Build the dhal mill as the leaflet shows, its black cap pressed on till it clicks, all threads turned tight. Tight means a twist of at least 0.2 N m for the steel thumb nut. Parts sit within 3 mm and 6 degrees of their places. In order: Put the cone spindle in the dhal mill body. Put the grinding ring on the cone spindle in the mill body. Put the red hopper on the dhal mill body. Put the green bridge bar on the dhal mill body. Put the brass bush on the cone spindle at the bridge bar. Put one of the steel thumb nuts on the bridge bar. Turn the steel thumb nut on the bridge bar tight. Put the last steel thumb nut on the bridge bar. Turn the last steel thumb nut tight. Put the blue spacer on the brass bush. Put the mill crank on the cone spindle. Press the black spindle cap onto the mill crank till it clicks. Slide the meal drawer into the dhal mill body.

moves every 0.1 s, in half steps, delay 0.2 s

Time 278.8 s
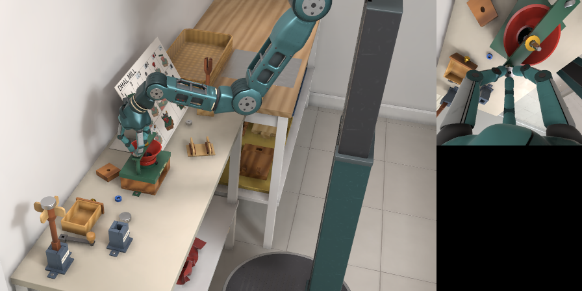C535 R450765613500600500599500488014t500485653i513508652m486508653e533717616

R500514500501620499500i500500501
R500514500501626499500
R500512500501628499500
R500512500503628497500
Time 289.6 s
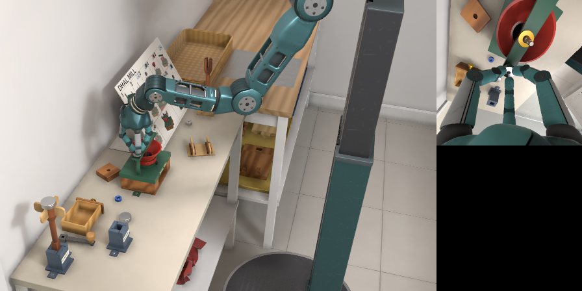C535 R451765613500600500595500469014t500485653i513507653m487508652e532716615

R499514501501628499500
R499512501503628497500
R499512501503626497500t500499500
R500504503503606497500
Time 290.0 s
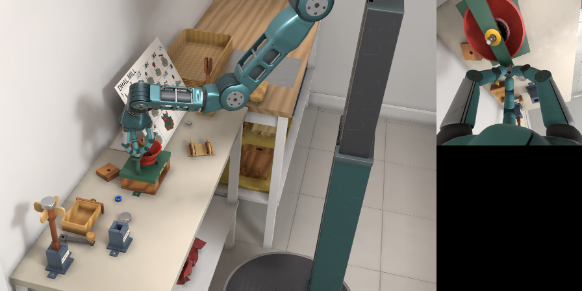C535 R450765613499600499528499404014t500485652i513508652m487507652e522709610

R501492504503560497500
R500486503
R501486501
hold
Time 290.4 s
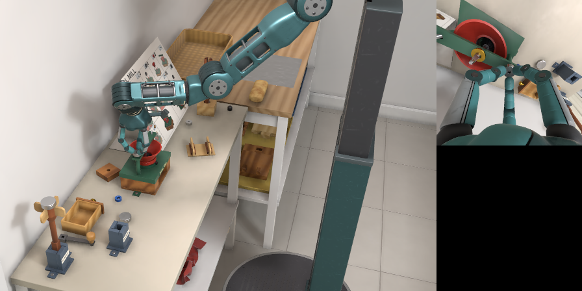C535 R450765613500600500470500404015t500484652i514508653m487508653e510699608

hold
hold
R497502500500452500500
R497504500500402500500
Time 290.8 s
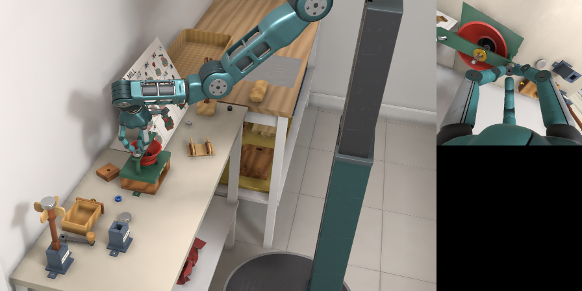C535 R451763613500600500470500405015t500484652i514508653m487508653e510699608

R503502500500378500500
R503498500501378501500
R504500502501376501500
R501502501500376500500
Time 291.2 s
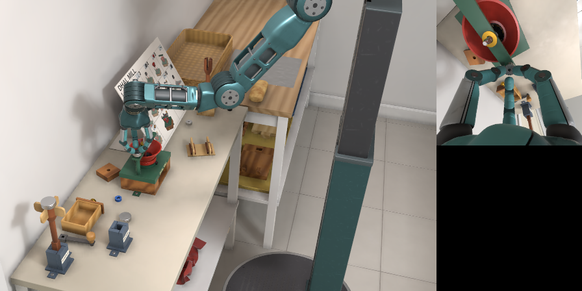C535 R450764613501600500535500406015t500484652i514508653m487508653e519707609

R500506503500378500500
R499512501500386500500
R500516503499424501500
R500514503499474501500
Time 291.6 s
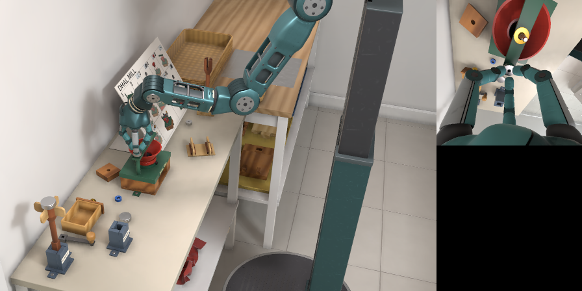C535 R450764613501600501594500466015t500484652i514508653m487508653e531715614

R501514501500536500500
R500516500501586499500
R500514500500616497500t500501500
R500514500501624499500
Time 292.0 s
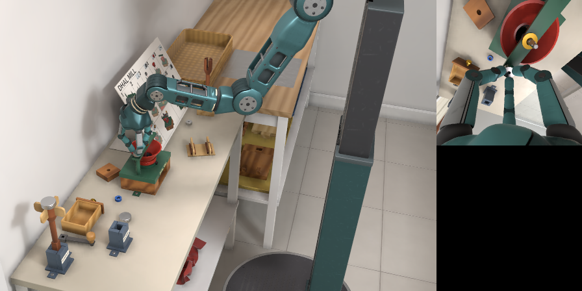C535 R450765613499600500596501471015t500484652i513508652m486508652e533716616

R500514500501626499500
R500514500501628499500i500500501
R499512501501628499500
R499510501503624497500
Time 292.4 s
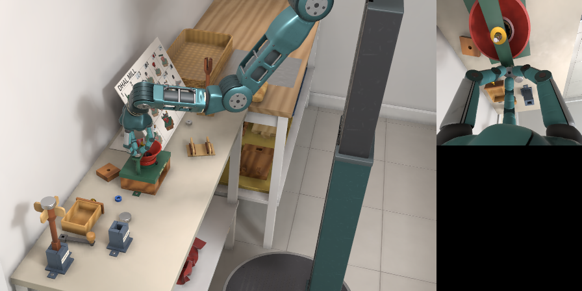C535 R450765613499600499541499409014t500485652i513508652m487508652e524711610

R499500501503588497500
R499490501i500500502
R500488500501472499500
R501490501500416500500
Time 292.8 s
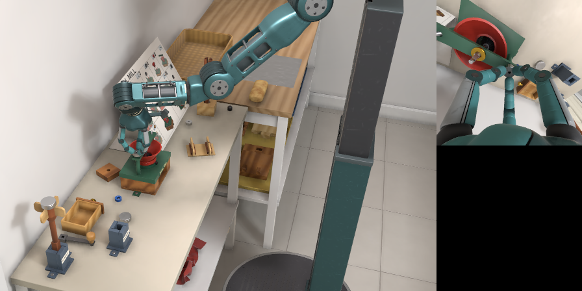C535 R450765613499600499475499403014t500484653i513508652m487508652e510699608

R506496500501384501500i500500499
R504498502501378501500
R504500502503376500500i500500499
R500500503501378499500
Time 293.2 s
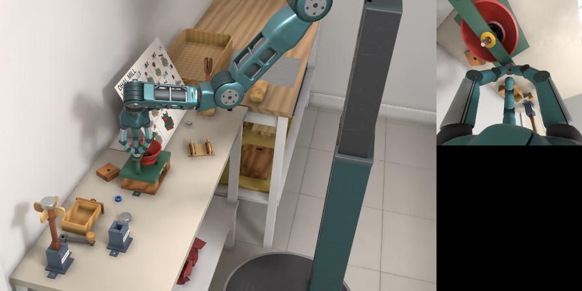C535 R450764613500600499531500405014t500485652i513508653m487508653e518707609

R499506501500378500500
R500510503500382500500
R500514503500416503500
R500516503500462503500
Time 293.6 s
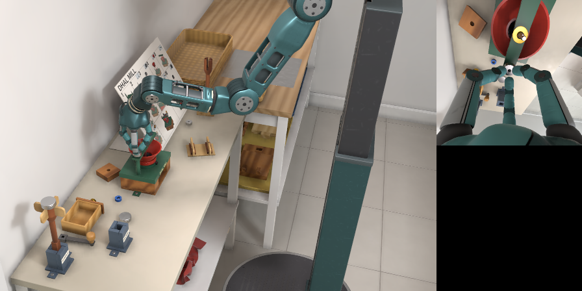C535 R450764613501600500593499462014t500485652i513508653m487508653e530715614

R501514501500524500500
R501516501500578497500
R500516500500610497500
R500516500501624499500
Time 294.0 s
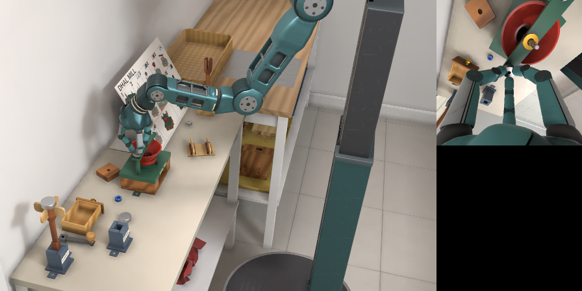C535 R450765613499600500598501481014t500485652i513508652m487508652e533717616

R500514500501628499500
R500514500501626499500t500499500
R500514500501626499500i500500501
R499512501501628499500
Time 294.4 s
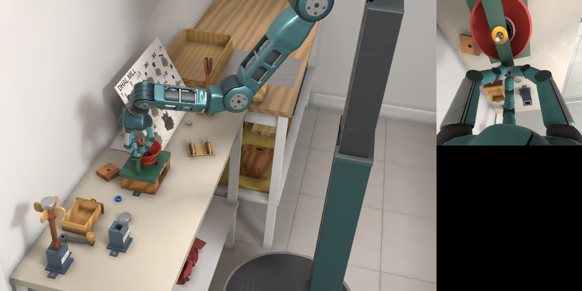C535 R450765613499600499554500416014t500485652i513508652m487507652e524711611

R499504501503596497500
R499492501503548497500m499501501
R499488501501484499500i500500501
R500490500501426499500
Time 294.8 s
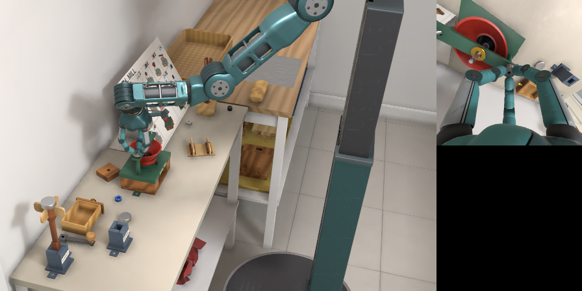C535 R450765613499600499476499403014t500484652i513508652m487507652e511700608

R506496500501390499500
R507496502501378501500i500500499
R504498502501376501500
R500500503500376500500
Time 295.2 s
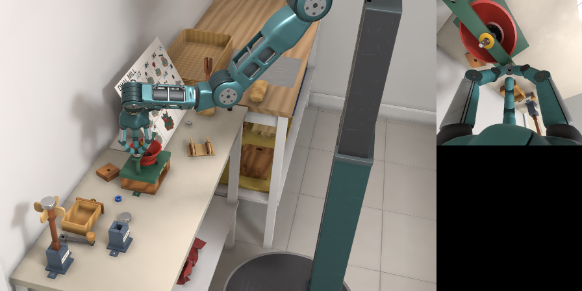C535 R450764613500600500526500403015t500484652i513508653m486508653e517706609

R497506503500378500500
R500510503500380500500
R501514501501408501500
R500514503500452503500
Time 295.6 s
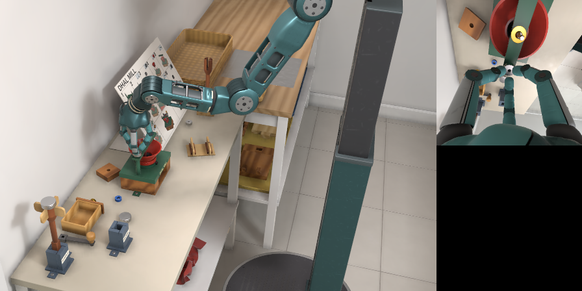C535 R450764613501600500586499449015t500484652i513508652m486508653e530715613

R501514501500512500500
R501514501499568499500i500500501m501500500
R500514500500606497500
R500514500501622499500t500501500
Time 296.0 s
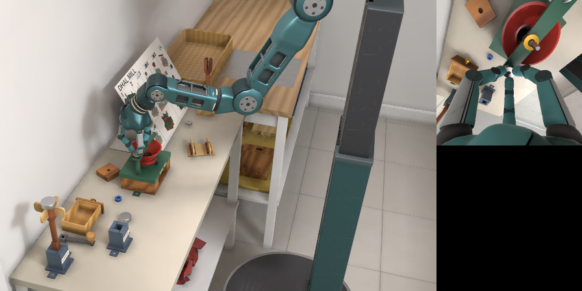C535 R450765613499600500597501477015t500484652i513508652m486508652e533717616

R500514500501628499500
R499514501501628499500
R499514501501628499500
R499512501503626497500
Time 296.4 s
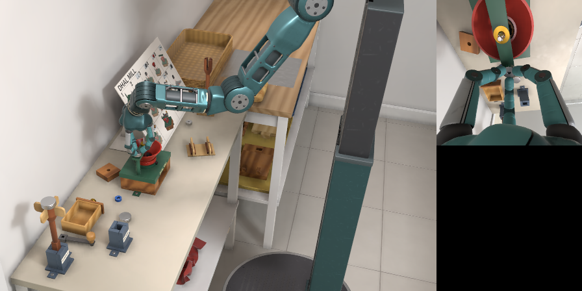C535 R450766613499600499548499412014t500484652i513508652m487508652e525712611

R499506501503604497500
R499494501503560497500t500501500
R499486501501500499500i500500501
R500488500501436499500i500500501
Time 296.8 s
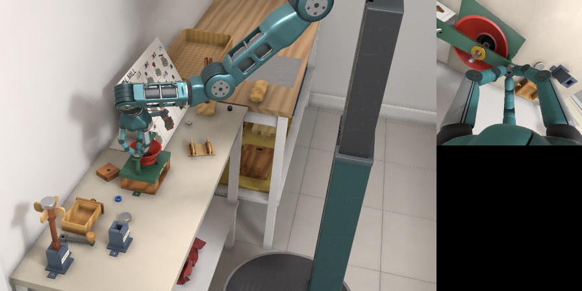C535 R450765613499600499474499403014t500484653i513508652m487508652e511700608

R504494502501394499500
R507498502501378501500i500500499
R504498502501378501500t500499500
R501500501500378500500
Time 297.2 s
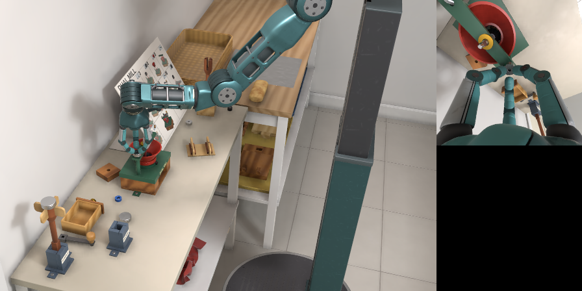C535 R450764613501600499512499401014t500485652i514508653m487508653e517706608

R497504503500378500500
R500510503500378500500
R500512503501398501500
R500514503500442503500
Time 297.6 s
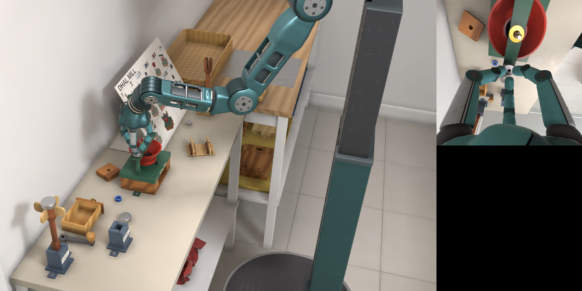C535 R450764613501600500589499454014t500484652i513508652m487508653e529715613

R501514501499498501500
R501516501499558499500
R501516501500600497500i500500501
R500516500502620496500m499500501
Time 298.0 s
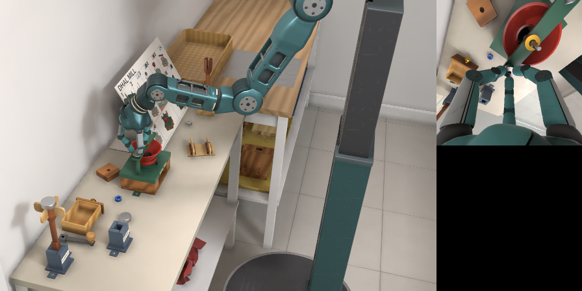C535 R450765613499600500598501481014t500484652i513508652m487507652e533717616

R500516500503626497500t500501500
R500514500501628499500
R500514500501628499500
R500514500501628499500
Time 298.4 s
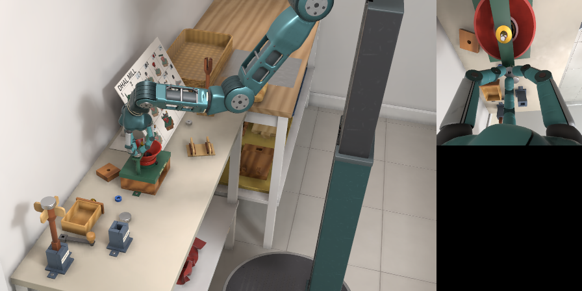C535 R450766613499600499553500415014t500484653i513508652m487507652e526712611

R500508500503614497500
R500496500503568497500i500500502
R499488501503526497500
R500488503
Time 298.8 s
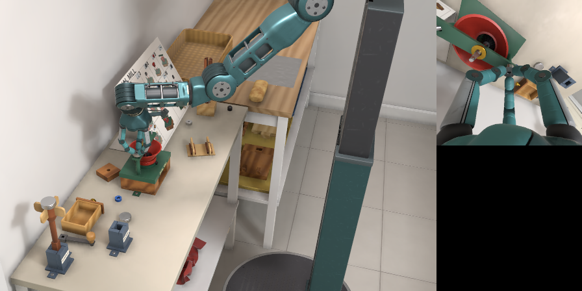C535 R450765613499600499475499403014t500485653i513508652m487507652e512701608

hold
R504496502i500500499
hold
R499502499500486500500t500497500i502501499m498501500
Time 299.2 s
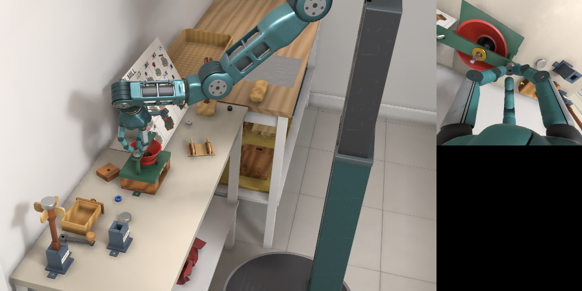C535 R450764613500600500470500404014t500485652i513508654m486508653e510699608

R499506499500442500500t500491500i507504500m493504500
R500510500500400500500t500490500i509505500m492505500
R503510500501380499500
R504508502500378500500
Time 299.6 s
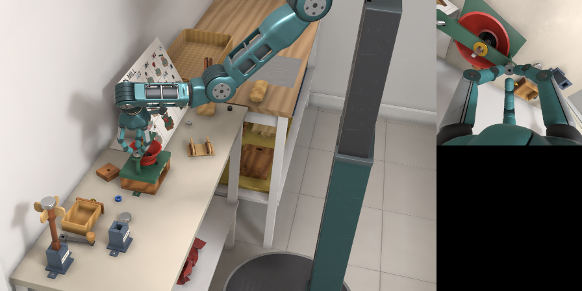C535 R450765613500600500496500400024t500479653i517510653m483510653e513702608

R504510502500378500500
R501512501500376500500
R499512501500380500500
R497508503500392503500
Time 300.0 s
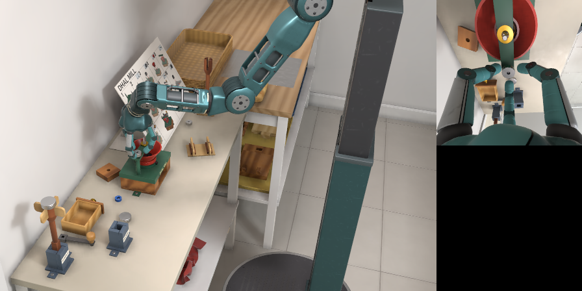C535 R451766613501600500574499433034t500475653i522513653m478513653e527713611

R499504501500434503500
R501502501500476503500
R501500501500496500500
hold
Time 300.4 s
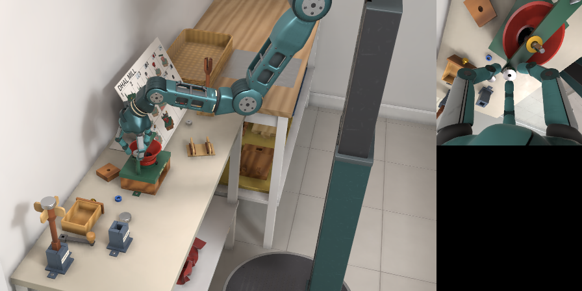C535 R450768613500600501599500488035t500475653i522513653m478513653e533717616

hold
R500502500500502500500t500503500i497498500m504498500
R500500500500504500500t500505500i495497500m505497500
R501500499500506500500t500505500m505497500
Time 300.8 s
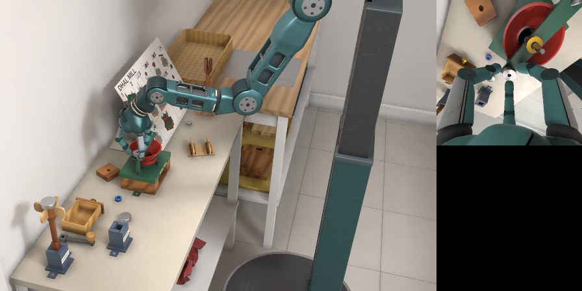C535 R450768613500600501599500489034t500475653i522513653m478513653e533717616

R501500499500506500500t500505500i495497500m506497500
R500500500t500505500i495497500m506497499
R500500500500508500500t500501500i499499499m502499499
R499500501500522500500t500515492i480489488m520488487
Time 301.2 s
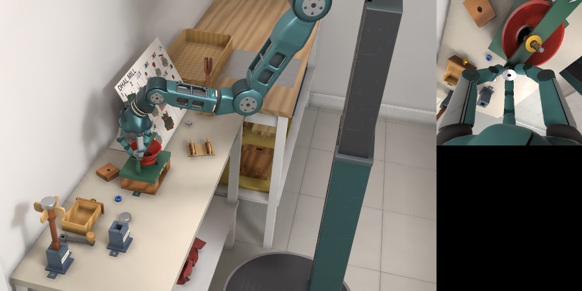C535 R450768613500600501599500485023t500480653i517510653m483510654e533717616

R500502500500538500500t500529482i464479471m536479470
R500500500500546500500t500538472i456475456m545474454
R500498500500548500500m544475455
R500498500500548500500m543475456
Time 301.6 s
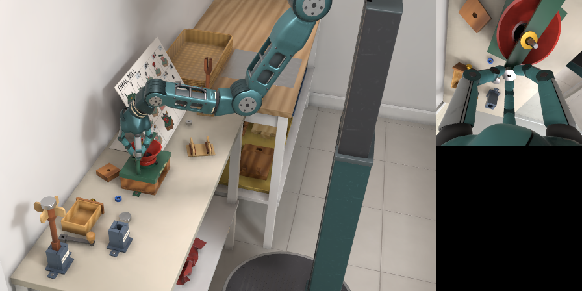C535 R450768613500600501594500467018t500482652i515509652m485509652e533717615

R500498500500548500500
R500498500500548500500
R500498500500548500500
R500498500500550500500
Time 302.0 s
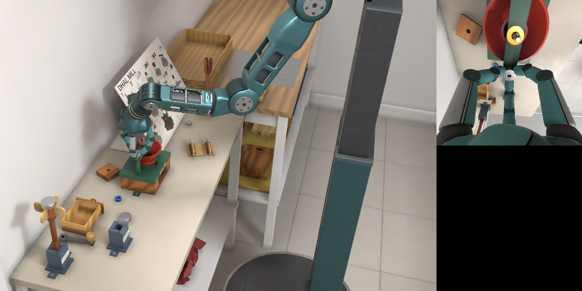C535 R450768613500600500580500440018t500483651i515509652m485509652e530715613

R500498500501550501500
R500498500501548501500
R500498500500548500500
R500496500500548500500
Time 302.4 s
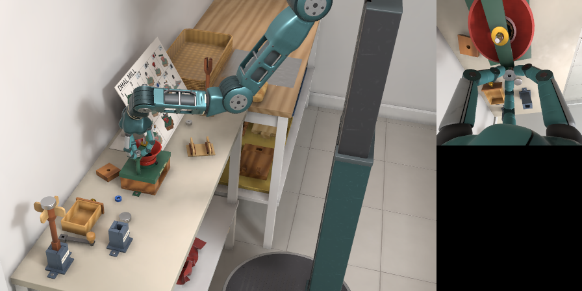C535 R450768613500600501551501414018t500483651i515509652m485509652e525712610

R500498500500548500500
R500498500500548500500
R500496500500548500500
R500496500500548500500
